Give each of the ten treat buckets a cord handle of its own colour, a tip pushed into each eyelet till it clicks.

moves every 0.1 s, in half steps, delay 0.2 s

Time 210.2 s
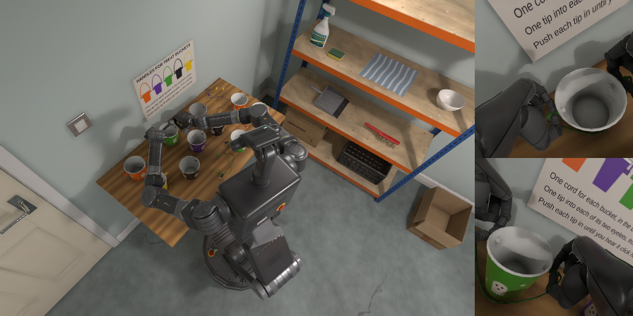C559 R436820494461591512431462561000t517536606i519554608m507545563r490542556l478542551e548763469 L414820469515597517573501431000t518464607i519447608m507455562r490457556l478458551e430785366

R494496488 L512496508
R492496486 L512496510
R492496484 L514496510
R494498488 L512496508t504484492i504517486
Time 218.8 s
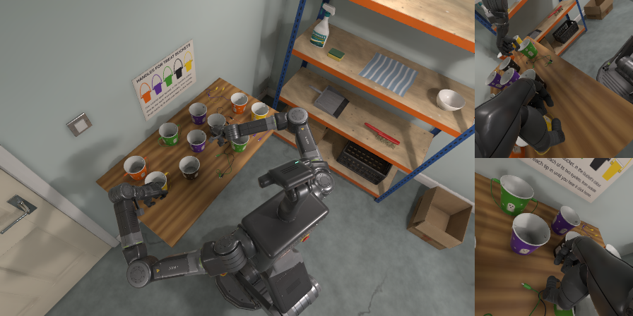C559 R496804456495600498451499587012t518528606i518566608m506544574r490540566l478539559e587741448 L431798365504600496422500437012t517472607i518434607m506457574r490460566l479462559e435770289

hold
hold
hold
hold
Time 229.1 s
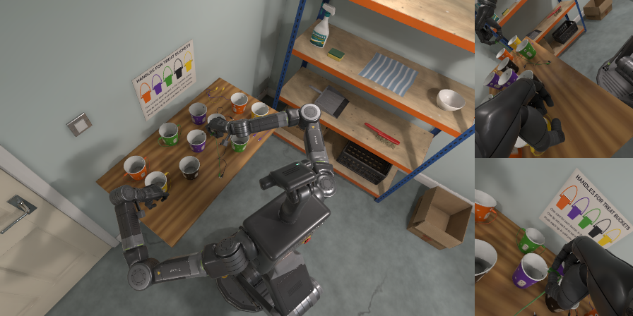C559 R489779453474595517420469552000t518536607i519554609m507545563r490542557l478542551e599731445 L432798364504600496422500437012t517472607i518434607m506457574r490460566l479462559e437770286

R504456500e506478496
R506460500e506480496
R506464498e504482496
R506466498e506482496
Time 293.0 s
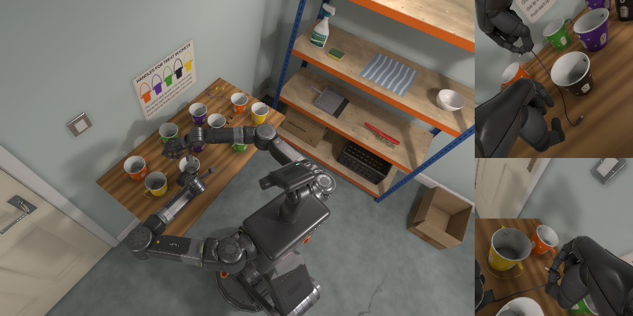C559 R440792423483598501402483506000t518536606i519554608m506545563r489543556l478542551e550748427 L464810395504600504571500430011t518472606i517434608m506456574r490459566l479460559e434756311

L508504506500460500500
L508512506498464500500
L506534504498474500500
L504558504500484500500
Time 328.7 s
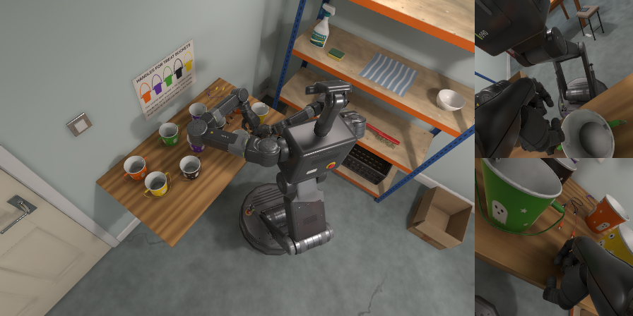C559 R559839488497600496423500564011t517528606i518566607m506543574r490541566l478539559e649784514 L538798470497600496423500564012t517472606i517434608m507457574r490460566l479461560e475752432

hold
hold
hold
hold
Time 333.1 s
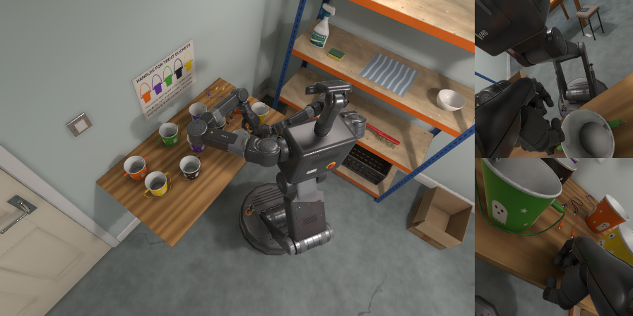C559 R559839488497600496423500564011t517528606i518566607m506543574r490541566l478539559e649784514 L538798470497600496423500564012t517472606i517434608m507457574r490460566l479461560e475752432

hold
hold
hold
hold
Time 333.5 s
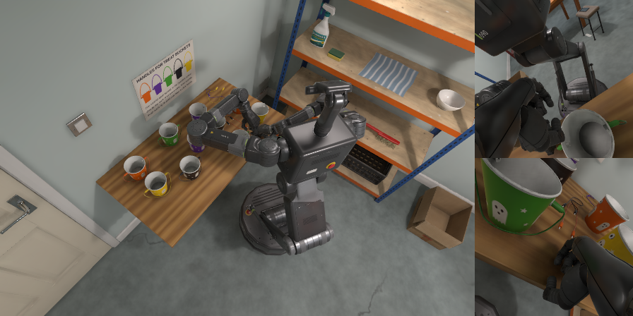C559 R559839488497600496423500564011t517528606i518566607m506543574r490541566l478539559e649784514 L538798470497600496423500564012t517472606i517434608m507457574r490460566l479461560e475752432

hold
hold
hold
hold
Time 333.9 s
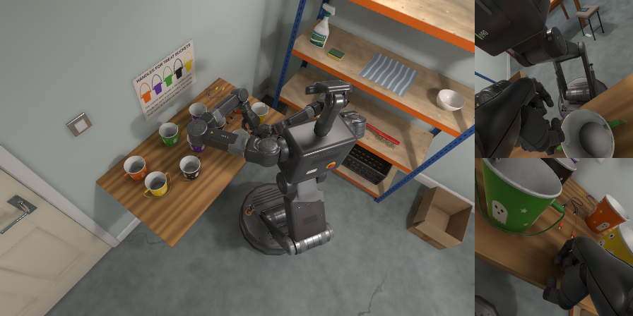C559 R559839488497600496423500564011t517528606i518566607m506543574r490541566l478539559e649784514 L538798470497600496423500564012t517472606i517434608m507457574r490460566l479461560e475752432

hold
hold
hold
hold
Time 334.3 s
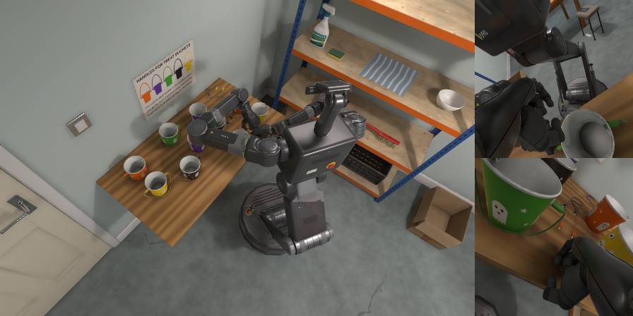C559 R559839488497600496423500564011t517528606i518566607m506543574r490541566l478539559e649784514 L538798470497600496423500564012t517472606i517434608m507457574r490460566l479461560e475752432

hold
hold
hold
hold
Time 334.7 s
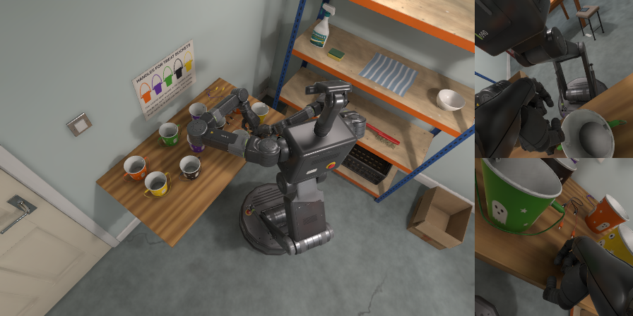C559 R559839488497600496423500564011t517528606i518566607m506543574r490541566l478539559e649784514 L538798470497600496423500564012t517472606i517434608m507457574r490460566l479461560e475752432

hold
hold
hold
hold
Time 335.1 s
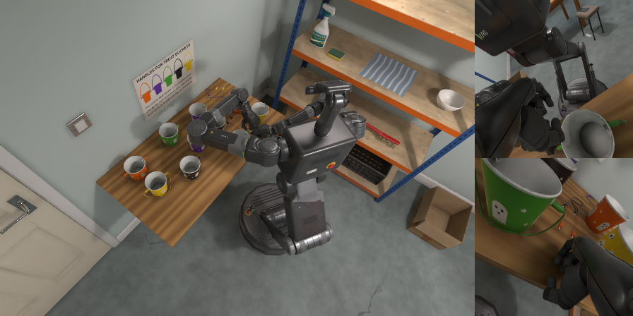C559 R559839488497600496423500564011t517528606i518566607m506543574r490541566l478539559e649784514 L538798470497600496423500564012t517472606i517434608m507457574r490460566l479461560e475752432

hold
hold
hold
hold
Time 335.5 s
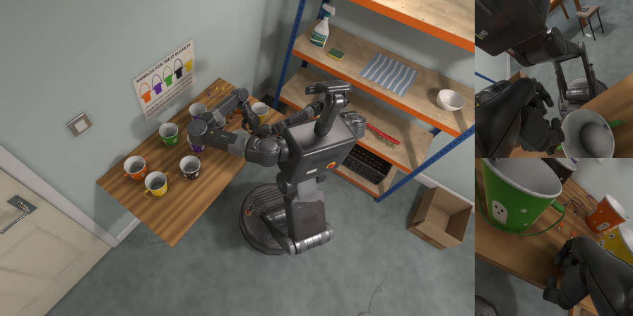C559 R559839488497600496423500564011t517528606i518566607m506543574r490541566l478539559e649784514 L538798470497600496423500564012t517472606i517434608m507457574r490460566l479461560e475752432

hold
hold
hold
hold
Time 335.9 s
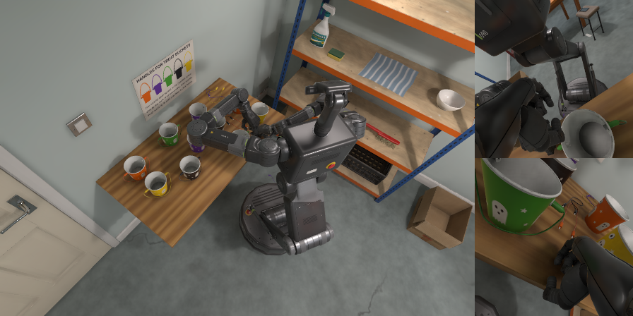C559 R559839488497600496423500564011t517528606i518566607m506543574r490541566l478539559e649784514 L538798470497600496423500564012t517472606i517434608m507457574r490460566l479461560e475752432

hold
hold
hold
hold
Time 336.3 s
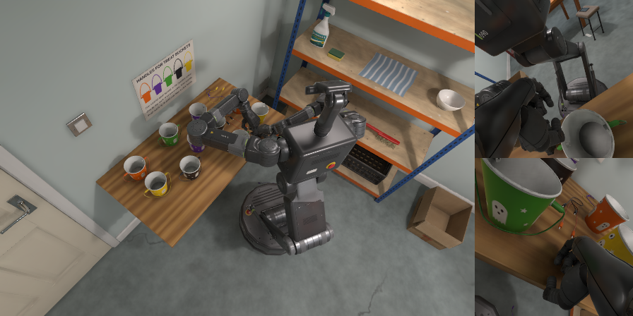C559 R559839488497600496423500564011t517528606i518566607m506543574r490541566l478539559e649784514 L538798470497600496423500564012t517472606i517434608m507457574r490460566l479461560e475752432

hold
hold
hold
hold
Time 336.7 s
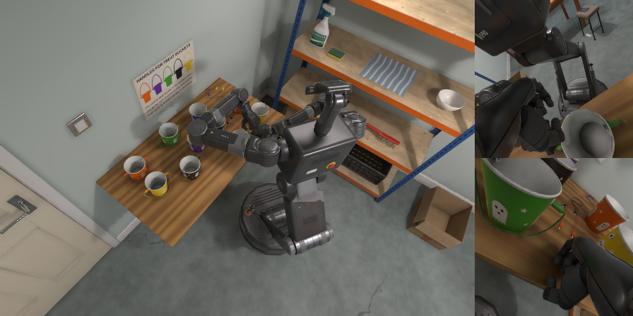C559 R559839488497600496423500564011t517528606i518566607m506543574r490541566l478539559e649784514 L538798470497600496423500564012t517472606i517434608m507457574r490460566l479461560e475752432

hold
hold
hold
hold
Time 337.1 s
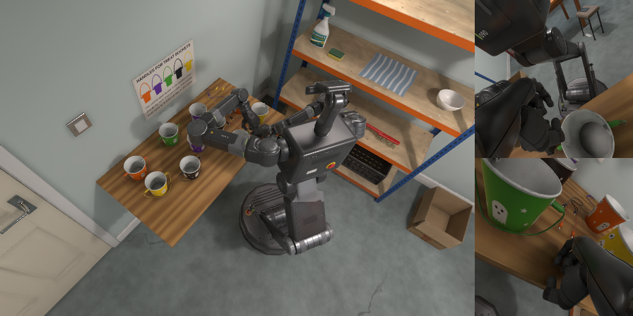C559 R559839488497600496423500564011t517528606i518566607m506543574r490541566l478539559e649784514 L538798470497600496423500564012t517472606i517434608m507457574r490460566l479461560e475752432

hold
hold
hold
hold
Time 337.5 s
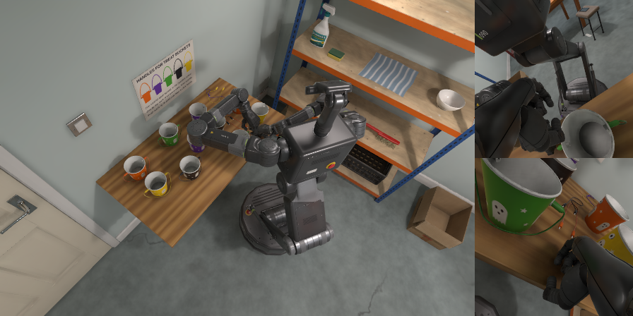C559 R559839488497600496423500564011t517528606i518566607m506543574r490541566l478539559e649784514 L538798470497600496423500564012t517472606i517434608m507457574r490460566l479461560e475752432

hold
hold
hold
hold
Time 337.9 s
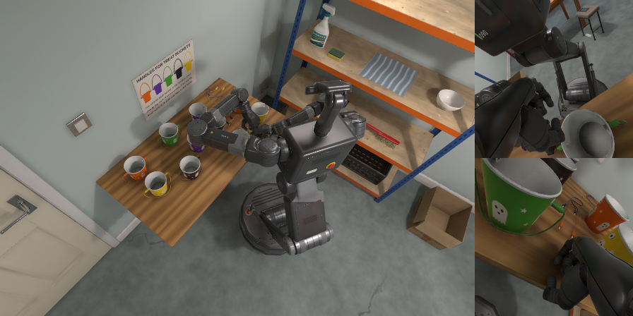C559 R559839488497600496423500564011t517528606i518566607m506543574r490541566l478539559e649784514 L538798470497600496423500564012t517472606i517434608m507457574r490460566l479461560e475752432

hold
hold
hold
hold
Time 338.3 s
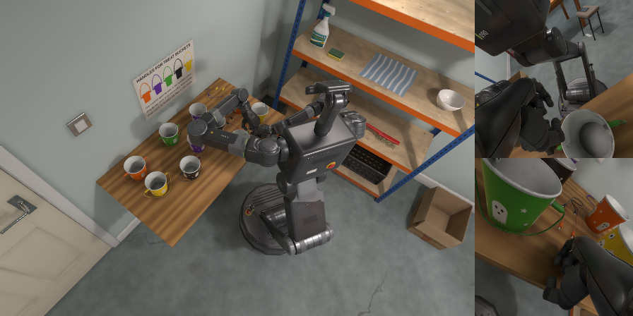C559 R559839488497600496423500564011t517528606i518566607m506543574r490541566l478539559e649784514 L538798470497600496423500564012t517472606i517434608m507457574r490460566l479461560e475752432

hold
hold
hold
hold
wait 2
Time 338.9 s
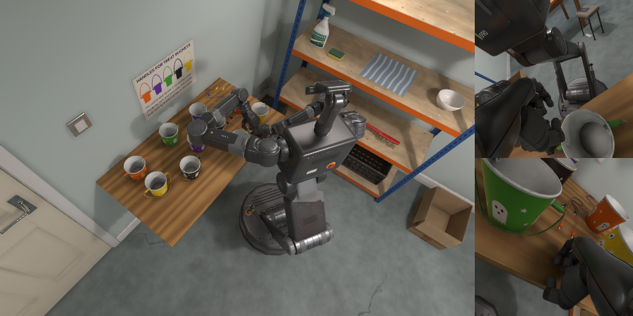C559 R559839488497600496423500564011t517528606i518566607m506543574r490541566l478539559e649784514 L538798470497600496423500564012t517472606i517434608m507457574r490460566l479461560e475752432

hold
R502492500 L506498494
R502484500 L508498488
R506468504498500500500 L510498478
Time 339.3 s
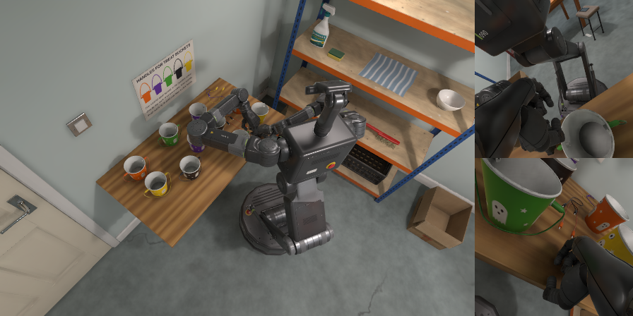C559 R559839488497600496423500564011t517528606i518566607m506543574r490541566l478539559e649784514 L538798470497600496423500564012t517472606i517434608m507457574r490460566l479461560e475752432

R508454508498502496500 L513498470
R514436516496502494500e502458522 L517498460
R518424524494502490500e504444526 L519498454
R527416532490504486500e510436528 L519498452
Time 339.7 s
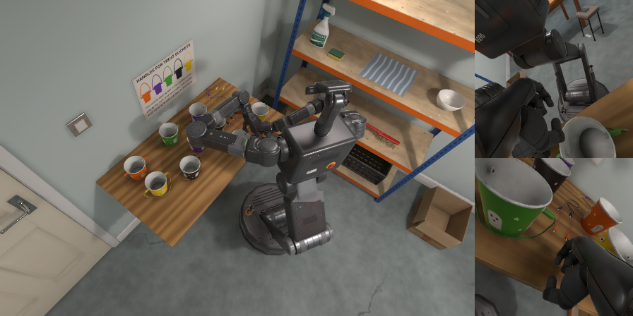C559 R560832489498600495424502565011t517528606i518566607m506543574r490541566l478539559e649781515 L540798465497600496423500564012t517472606i517434608m507457574r490460566l479461560e474752430

R531416533486504480500 L521498452
R535422535484504476500 L519498452
R535428535484506474500 L519498454
R533438531484506474500 L517498458
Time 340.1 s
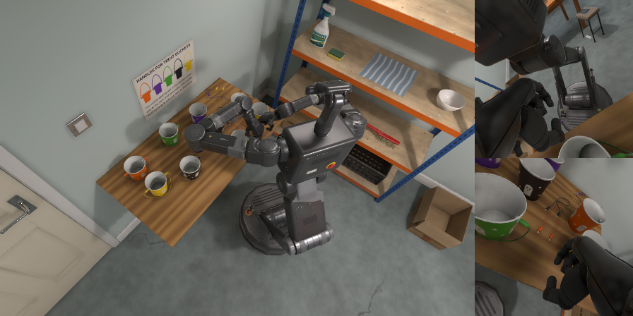C559 R565817495508599488426514566011t517528606i518566607m506543574r490541566l478539559e651770520 L543798456497600496423500564012t517472606i517434608m507457574r490460566l479461560e473752425

R530448525484506476500 L517498462
R522462518488504482500 L514498472
R516476510492502490500 L510498482
R508486504496500494500
